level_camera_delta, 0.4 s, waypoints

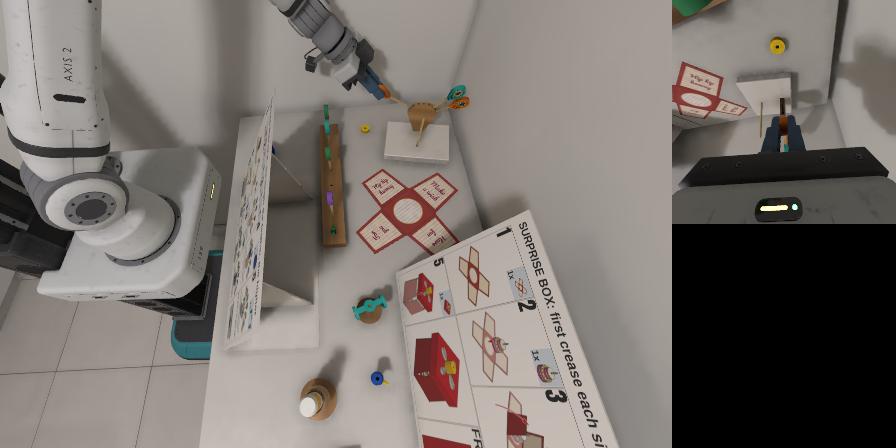R 64 506 588, 63 77 -11, 17 0 99, 9. Camera 636, -7 90 44, 100 7 0

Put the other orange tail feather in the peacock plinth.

R506504494500500500498
